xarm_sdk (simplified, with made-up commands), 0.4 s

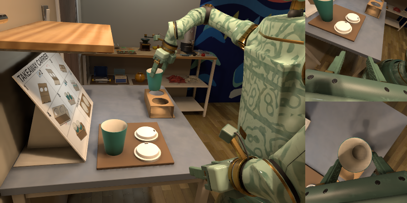R 472 -306 157, 29 -18 -94, -53 -85 0, 76. L 342 243 87, 33 -75 -57, -91 -41 1, 55. Base. Camera 482 664 437, 0 -92 -40, -100 -3 8
right.set_servo_cartesian([471.6, -306.1, 157.3, -179.9, -20.0, -31.8])
right.set_gripper_position(586)
left.set_servo_cartesian([342.0, 243.3, 87.3, 179.1, -55.3, -65.3])
left.set_gripper_position(424)
base.move(0.0, 0.0, 0.0)

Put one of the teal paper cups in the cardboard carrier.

right.set_servo_cartesian([472.0, -309.8, 102.6, -179.9, -20.0, -31.9])
right.set_gripper_position(579)
left.set_servo_cartesian([341.7, 242.7, 87.5, 179.2, -55.3, -65.3])
base.move(0.0, -0.2, 0.0)
